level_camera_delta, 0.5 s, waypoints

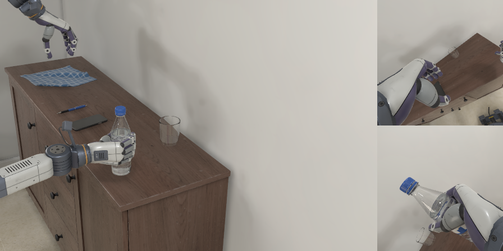R -164 693 1315, 45 -1 89, 89 0 -45, 37, tips 15 5 126, 21 62 124, 4 54 125, -12 59 121, -28 71 109. L -391 493 1486, 0 100 0, -85 0 -53, 54, tips 15 -13 125, 21 -81 125, 4 -82 125, -12 -82 121, -27 -84 109. Camera 882, 1 44 90, 100 -3 0

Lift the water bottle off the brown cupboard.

R416474579500487498485t498524500i500487496m501492496r501494498l501497500 L499500502500500500501t500500500i500500500m500500500r500501500l500500500
